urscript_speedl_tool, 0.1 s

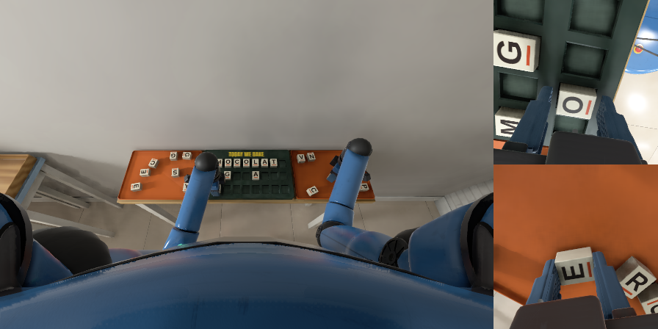R 389 785 360, 0 100 0, 64 0 77, 37. L -131 782 302, 0 100 0, 0 0 -100, 50. Base. Head 0 62. Camera 821, 0 88 47, 100 0 0

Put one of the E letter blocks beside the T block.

speedl(in_tool([0.008, -0.004, -0.094, -0.01, 0.00, 0.09]), a=5) # right
rq_move(181) # right
speedl(in_tool([-0.019, -0.003, -0.050, 0.01, 0.00, -0.09]), a=5) # left
rq_move(119) # left
set_base([0.000, 0.000, 0.00])
set_head([0.00, 0.00])
